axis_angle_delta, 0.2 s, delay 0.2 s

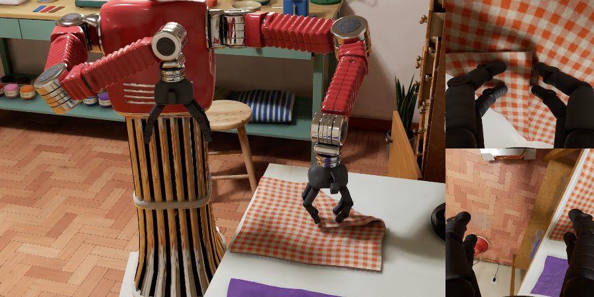R 463 93 1021, 0 0 -100, 0 100 0, 126, tips 18 -74 147, 18 74 147, -18 74 147, -18 -74 147. L 531 454 824, 0 1 -100, 5 -100 -1, 36, tips 19 26 146, 18 -26 146, -18 -26 147, -18 26 146. Camera 1802 271 1699, -88 -5 -47, -3 100 -4

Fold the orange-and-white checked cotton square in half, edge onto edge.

right position: 0.0 0.0 0.0
left position: 0.0 0.0 -0.3; gripper: 3.6; thumb: 0.0 0.0 0.0; index: 0.0 0.0 0.0; middle: 0.0 -0.1 0.0; ring: 0.0 0.0 0.0
